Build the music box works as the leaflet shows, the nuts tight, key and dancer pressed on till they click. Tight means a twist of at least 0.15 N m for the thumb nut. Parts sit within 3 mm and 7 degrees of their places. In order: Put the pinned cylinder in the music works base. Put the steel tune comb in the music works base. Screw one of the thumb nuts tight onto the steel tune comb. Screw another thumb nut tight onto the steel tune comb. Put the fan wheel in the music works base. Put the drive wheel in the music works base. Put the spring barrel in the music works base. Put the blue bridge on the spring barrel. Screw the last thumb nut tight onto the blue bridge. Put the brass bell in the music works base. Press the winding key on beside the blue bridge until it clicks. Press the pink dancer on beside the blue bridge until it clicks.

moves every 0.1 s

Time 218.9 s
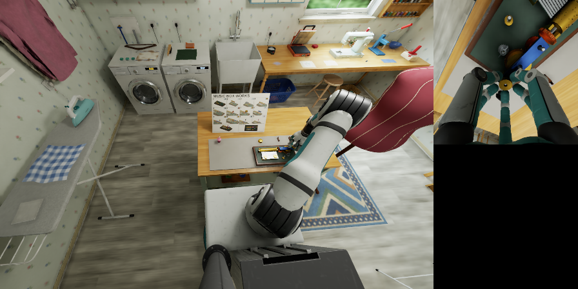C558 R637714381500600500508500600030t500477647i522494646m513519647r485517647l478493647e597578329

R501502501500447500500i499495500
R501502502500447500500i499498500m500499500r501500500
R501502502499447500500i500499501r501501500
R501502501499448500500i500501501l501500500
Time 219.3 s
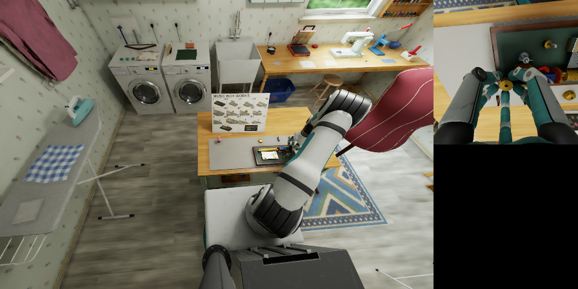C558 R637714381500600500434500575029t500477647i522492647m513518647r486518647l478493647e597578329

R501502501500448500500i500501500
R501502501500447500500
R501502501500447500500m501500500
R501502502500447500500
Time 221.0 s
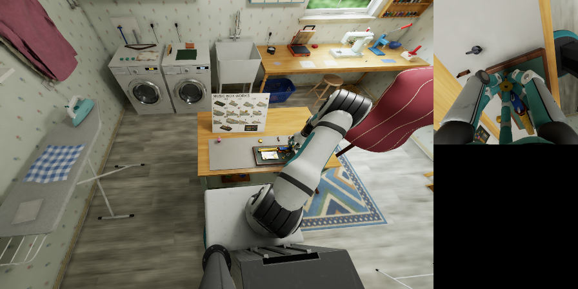C558 R637714381500600500402500479021t500483647i517494647m512515647r489516646l483495647e596577329

R501502502500553500500i492503496m494494496r503494497
R501502502500553501500m493494496
R501502502500552501500m493495496l508502496
R501501502500552500500i493503496r502495497
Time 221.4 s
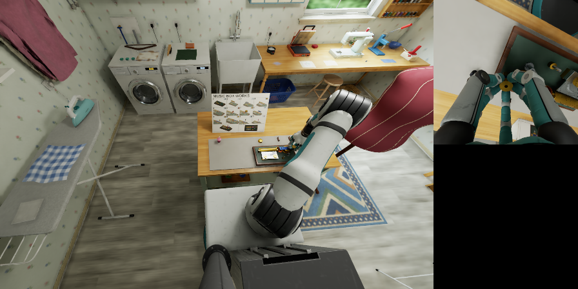C558 R637714381500600500416500555021t500483647i517494647m512514647r489515646l484495647e597578329

R501501502500553500500
R501502502500553500500
R502501502500553500500
R502501503500552500500
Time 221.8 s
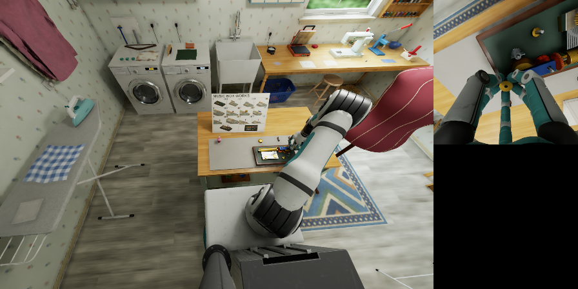C558 R637714381500600500480500598021t500483647i517494646m511515646r488515646l484494647e597577329

R502501503500552500500
R502501503500553500500
R502501503500553500500
R502501503500553500500
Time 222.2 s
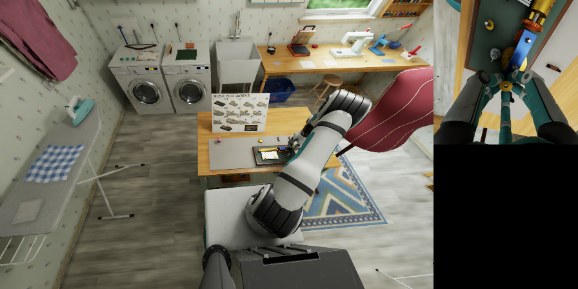C558 R637714381500600499556500583021t500482647i517494646m511515646r489515646l483494647e597578330

R502501502500553500500
R502501503501552500500i493502497m494495497r502496499
R501502505501553500500m492494496r503496498
R501502508501554500500
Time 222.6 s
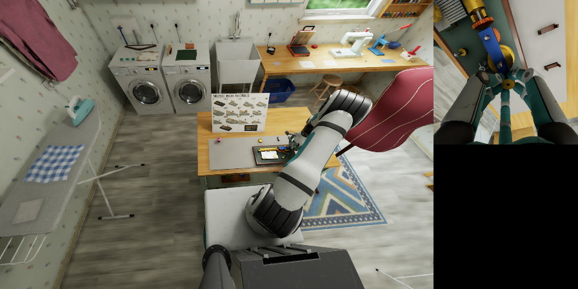C558 R637714381500600500598500520020t500483647i519491647m513516648r489512645l486496646e596578330

R502502504500554500500i493506496r504498498
R503502503500554499500i495507497m495493496
R503502503501553499500i496507497r504496497l508500496
R503502503501553500500i497508497m494494496
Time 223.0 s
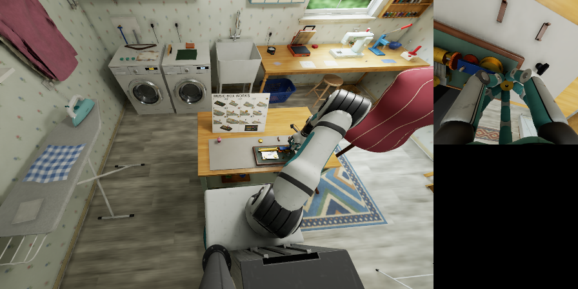C558 R637714381500600500583500444021t500483647i516490647m514515647r490514646l484498646e597577330

R503502502500553500500
R503502502500541500500i497505498m493498497r501493497l510496496
R502502502500520500500
R502502502500506500500t499506497m494500499r499492497l511494496
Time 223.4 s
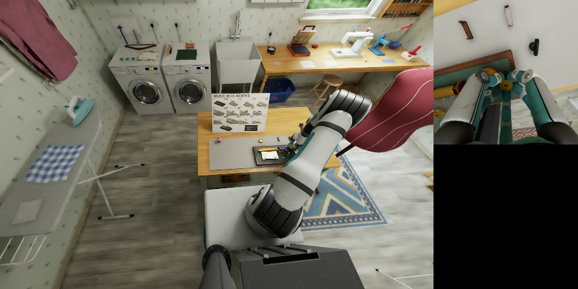C558 R637714381500600500540500408020t500482647i518493647m513514646r490514645l483500646e597578329

R503502502
hold
Rt499509495i491504496m491494495r505490494l517500490
Rt499513492i485505492m488488491r509485490l523503486
R503502502500508500500t499514493i484505492m488487491r509485490
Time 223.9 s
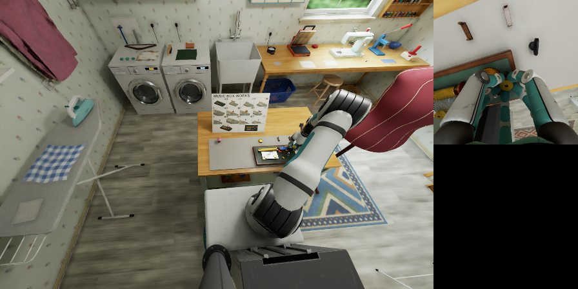C558 R637714381500600500539500408020t500483647i518493647m511516647r489512645l485496646e597578329

R503502502500523500500t499513493l522504486
R503501502500534499500t499513493l520503488
R504501502500537499500t499513493i486507492m490488492r507484490l521501488
R503501502500537500500t498513492i487509492l522498487
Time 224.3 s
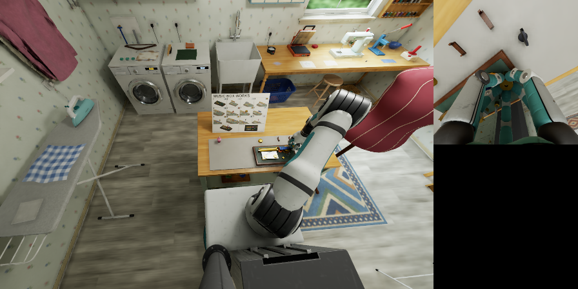C558 R637714381500600500497500400019t500482647i516489646m511514647r492514645l484499646e597577329

R503501501500538500500t498513493i489511493m490490493r504482490l522497487
R504501501500530500500t498513493i489513493m488491493l522495487
R504501501500515500500t498513493i490514493l523493487
Rt498513493m484492492l522497487
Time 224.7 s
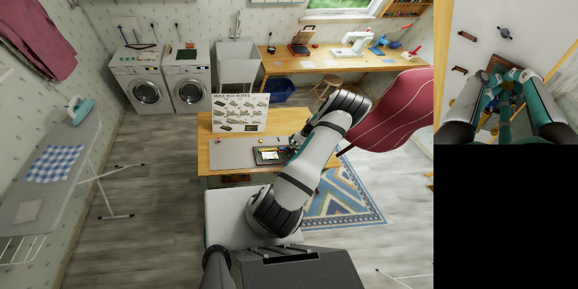C558 R637714381500600500458500409019t500483646i515489646m515514647r489511644l487495645e597577329

Rt498513493i491514494m483491491r508485490l520501488
Rt498512493r511489491
R500502500t498510494i491511494m483488489r514492491l517508488
Rt498510494
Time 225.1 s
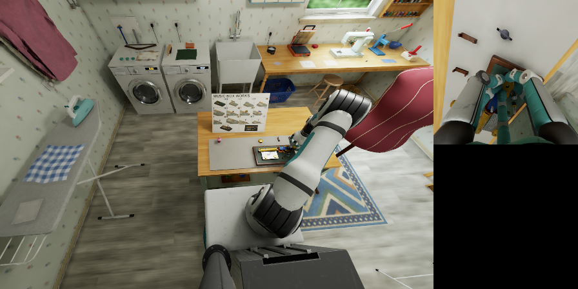C558 R637714382500600500458500409019t500485646i515491646m514516648r485507643l489491644e596578329

R501502500t498510495m482487489r515492492l517509488
Rt498509495r515492491l516509488
R502502499t499506497i494505497m490491494r508494495l510505494
R503502498t500501499i499501499m498498499r501499499l502500499
R503502497t500499500i501500500m500501500r499500500l500499500
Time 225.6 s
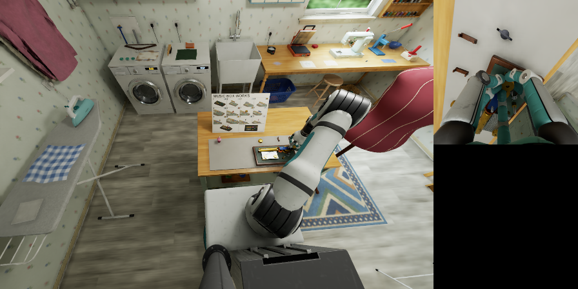C558 R637714382500600500458500409021t500484646i515490646m515516648r484508644l488491645e597578329

Ri501500500m500501500l500500499
Rt500500499i501500500r501501499l500500499
Rt500500499i501500500m501502500r501501499
Rt500497499i505500500m503504500r499504500l498500499
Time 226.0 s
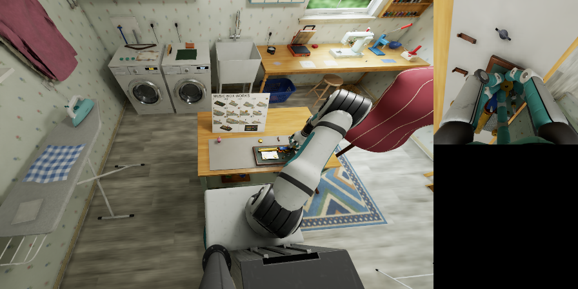C558 R637714381500600500457500410024t500482646i517489647m515517648r483508644l486490645e597577329

Rt500494500i506501500m501503499r499508501l494501500
R502502500t500493500i505502500m499502499r500512502l492502501
R502501500t500496501i503502500r502510502l491502501
R501497501r502505502l494502501
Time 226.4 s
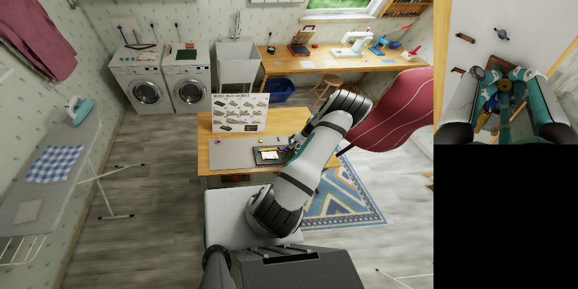C558 R637714381500600500458500409034t500476646i522491647m515520647r484519646l477492646e597577329

R497490504500499500500t500497501i504500500m501503500r500504501l495500501
R485478510500496500500t500494500i506499500m503505500r498504501l495499501
R470473516500491500500t500495500i506499500
R454479522499487500500
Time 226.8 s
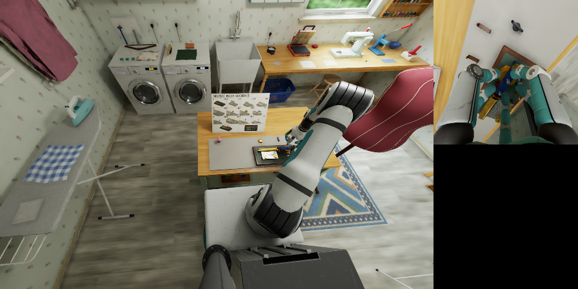C558 R628704386500600500466501406043t500471647i527491646m517524647r482523647l472491647e591570329

R444490527499484500500r500501500
R440500529500483501500
R441508528500483501500
R444517527500484501500
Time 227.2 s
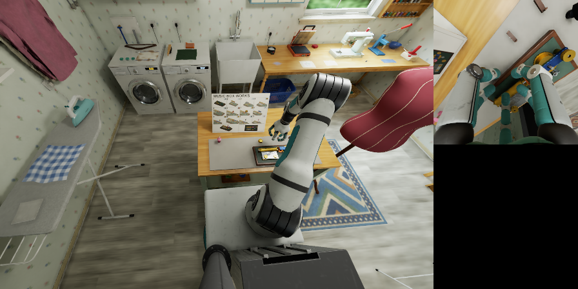C558 R602704397500600500491500400044t500470647i528491647m518524647r482524647l472491647e578568334

R449525525500485501500
R462531519500489500500
R477531512500493500500
R490525506
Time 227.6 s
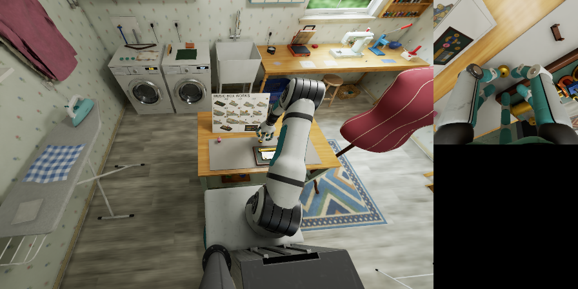C558 R587716403501600499506499400044t500470647i528491647m518524647r482524647l472491647e570576342

R497517503501499501500
R500509502
hold
hold
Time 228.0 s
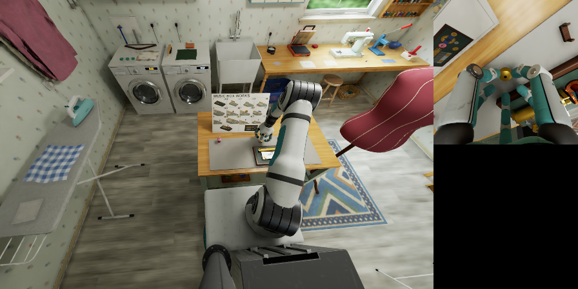C558 R586719404500600500506500400044t500470647i528491647m518524647r482524647l472491647e570579344

R501509502
R500516501
R500519501
R501519501t500502500i499501500m498498500r501498500l502501500
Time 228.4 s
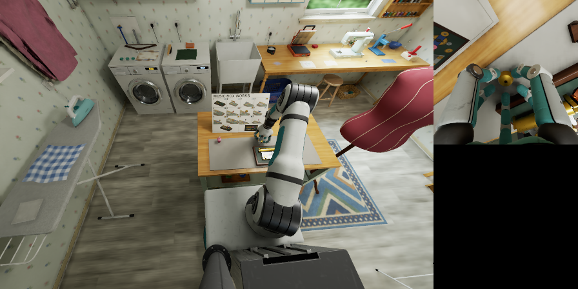C558 R586725404500600500506500400044t500470647i528491647m518524647r483524647l472491647e571582345

R501516501t500505500i495502500m496495500r503496500l506502500
R501512501t500505500
R501507502t500505500i495501500m496495500r503496500l506502500
R501505501t500505500i495501500m496495500r503496500l506502500
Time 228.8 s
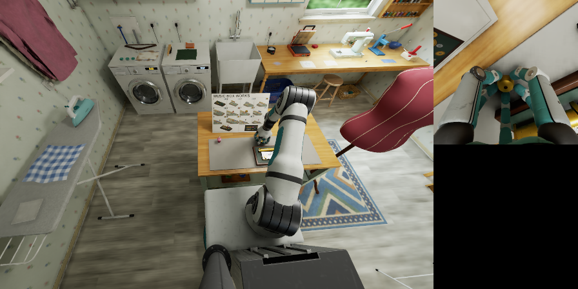C558 R586729404500600500506500400033t500476647i524492647m514521647r485520647l477493647e571586347

Rt500505500i495501500m496495500r503496500l506502500
Rt500500499i495502500m496494499r501499500l501500499
Rt500503498i497501498m497495497r502497498l505501497
Rt500507496i492503495m494490494r506492495l511503494
Rt500511495i487504493m491486492r510487492l516505492
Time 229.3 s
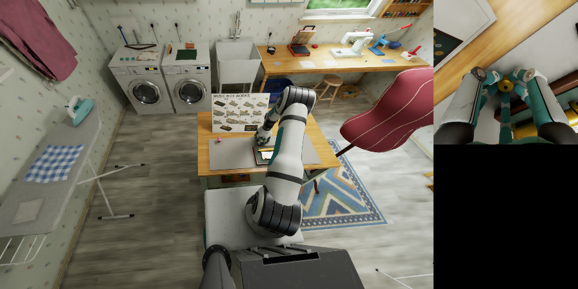C558 R586729404500600500506500400030t500477646i521493646m513519647r486519647l478493647e571586347

R500503502t500512495i485505492m490485491r510486491l517506491
R500501502
R501497502m489486492l516505492
R502490500500499500500l517504492
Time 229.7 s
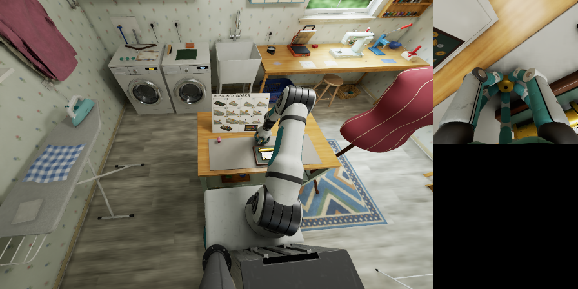C558 R586728404500600500506500400028t500478646i521493646m514518647r487518646l479494647e571585346

R507475493500495500500r509487492
R515462484500489500500
R526462471500480500500
R535471459499472500500
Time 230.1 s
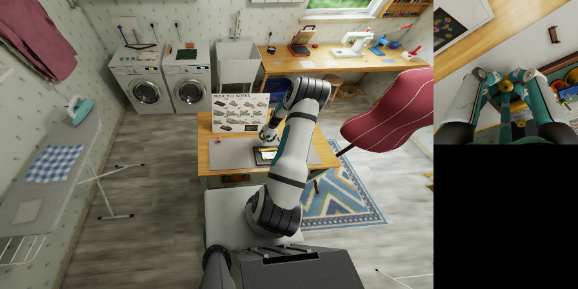C558 R592714396500600501523501403028t500478647i520493646m513518647r487518646l479493647e573572339

R540482453499468500500
R540490452499467500500
R536497456499470500500
R532501463499475500500
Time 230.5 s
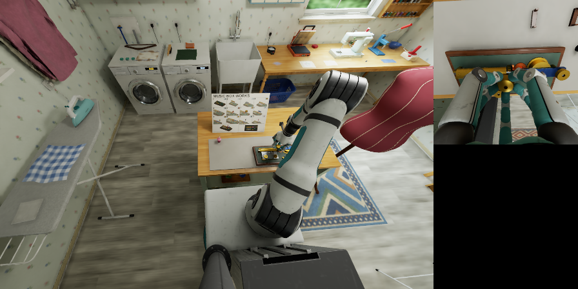C558 R608708376500600501565500424028t500478647i520493646m513518647r487518646l479493647e582562328

R526504471499480500500
R520507478499485500500m489488491
R513508486499490500500
R508508492500494500500
